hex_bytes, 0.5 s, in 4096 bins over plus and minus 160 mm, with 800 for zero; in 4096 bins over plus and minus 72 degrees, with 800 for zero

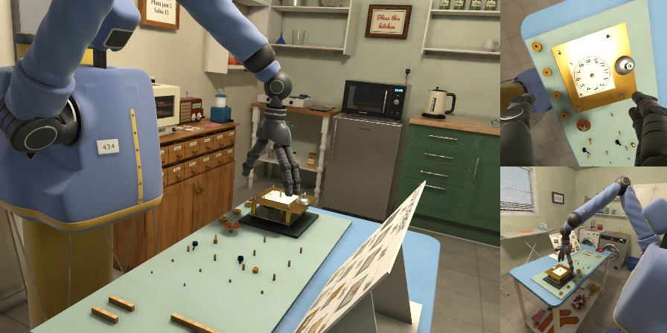R 79 336 1095, -1 100 -1, 67 0 -74, 152, tips 0 -95 175, 15 94 176, -15 94 176. Base. Camera 472, 2 26 96, 100 -8 0

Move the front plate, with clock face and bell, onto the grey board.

9A38F47D0800801631000800800800800800800800800800800800800
